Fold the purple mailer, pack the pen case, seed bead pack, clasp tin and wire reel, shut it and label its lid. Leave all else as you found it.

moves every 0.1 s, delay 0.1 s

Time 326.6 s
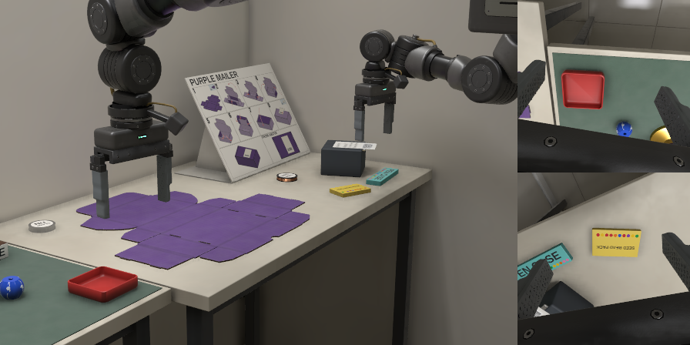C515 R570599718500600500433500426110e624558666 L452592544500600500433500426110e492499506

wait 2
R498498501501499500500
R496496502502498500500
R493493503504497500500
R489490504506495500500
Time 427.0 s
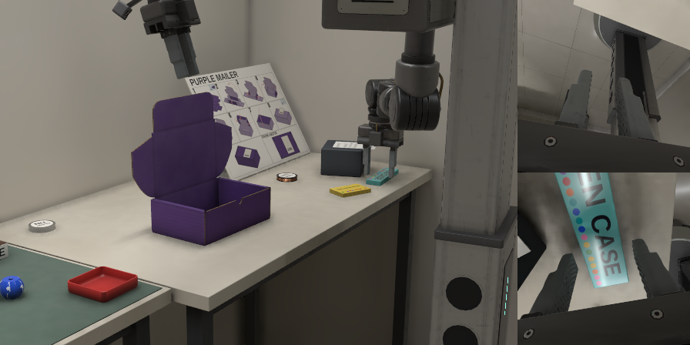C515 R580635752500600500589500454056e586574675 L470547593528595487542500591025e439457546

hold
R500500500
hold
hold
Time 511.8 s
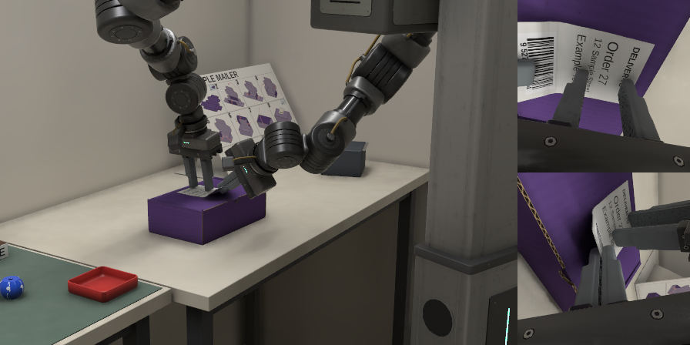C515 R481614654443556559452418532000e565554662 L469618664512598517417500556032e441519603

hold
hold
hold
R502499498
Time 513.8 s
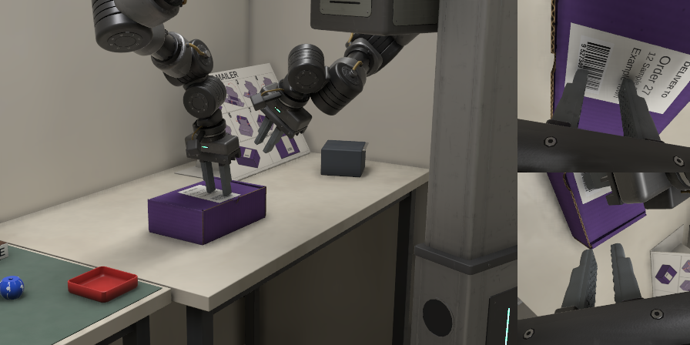C515 R502592654462580546432442545016e564541685 L479618658511598518417500556032e441522600

L490465486
L484468477
L481471472
L481472470
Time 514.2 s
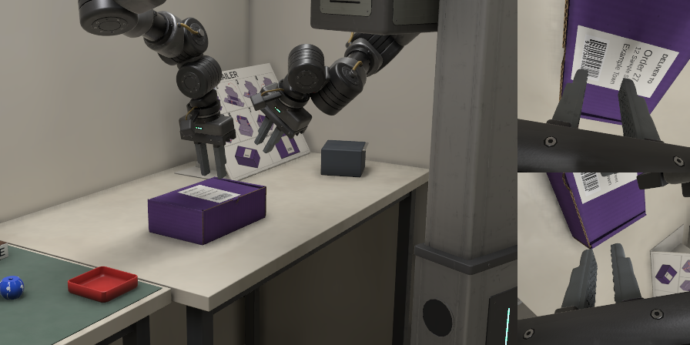C515 R502592654462580546432442545016e564541684 L475604651511598518417500555032e432511592

L481473471
L482476474
L488484483
hold
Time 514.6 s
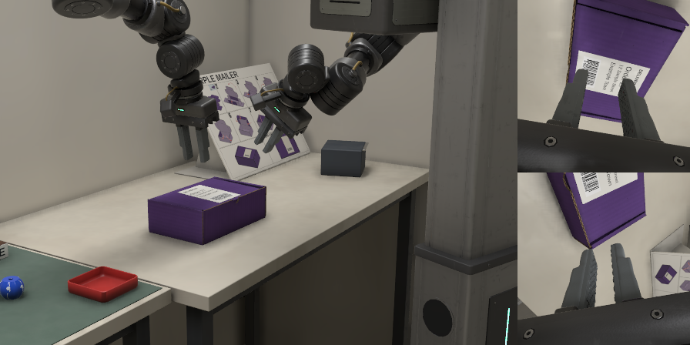C515 R502592654462580546432442545016e564541685 L467594640511598518417500555032e425505580

hold
hold
hold
hold
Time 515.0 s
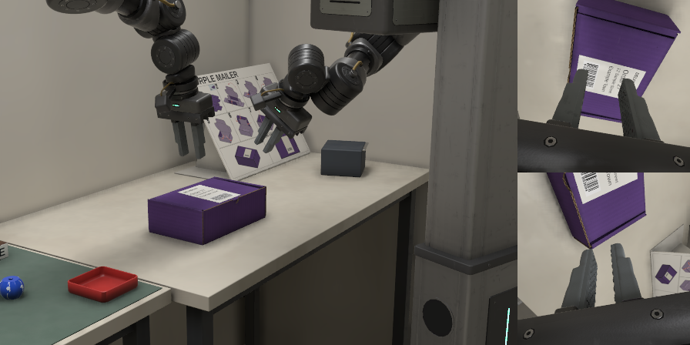C515 R502592654462580546432442545016e564541685 L467593639512598518417500556032e425505580

L501500501
hold
hold
hold
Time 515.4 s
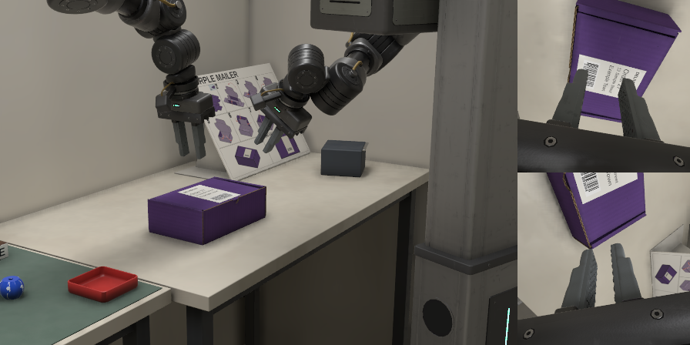C515 R502592654462580546432442545016e564541684 L467593639512598518417500556032e426505581

hold
hold
hold
hold
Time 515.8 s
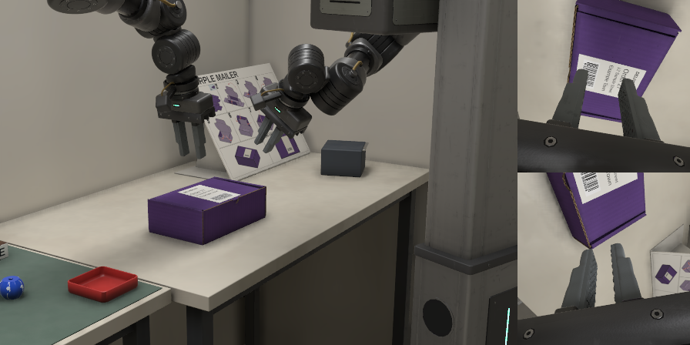C515 R502592654462580546432442545016e564541684 L467593639512598518417500556032e426505581

hold
hold
hold
hold
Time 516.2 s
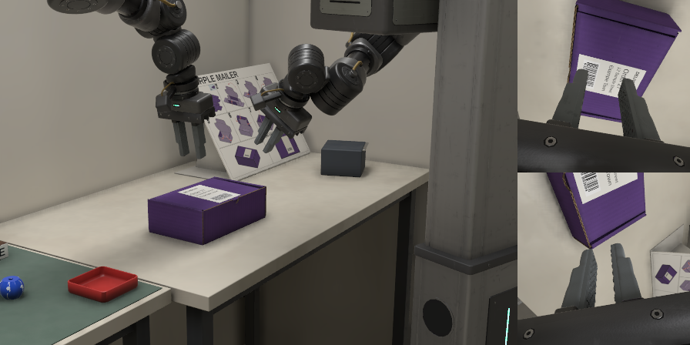C515 R502592654462580546432442545016e564541684 L467593639512598518417500556032e426505581

done
